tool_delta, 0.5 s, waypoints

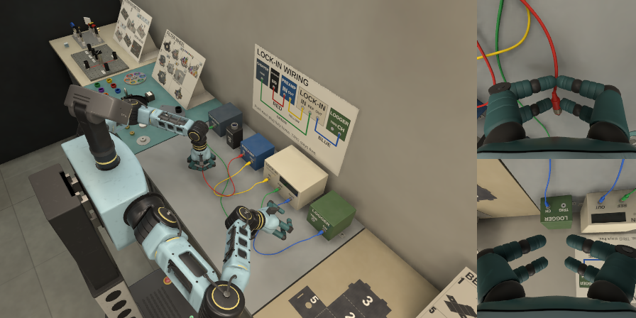R 163 999 677, 72 57 40, -48 0 88, 24, tips 19 -20 109, 19 20 109, -19 19 109, -19 -20 109. L -158 1141 1045, 1 100 0, -99 1 -13, 0, tips 19 6 109, 19 -7 109, -19 -13 109, -19 12 108. Base. Camera 1194, 0 72 70, 100 0 0

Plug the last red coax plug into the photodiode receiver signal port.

R500500500500500500501t500500500i500500500m500501500r500500500 L404456500499499601500t500497498i500504498m500503498r500497498 B500500500
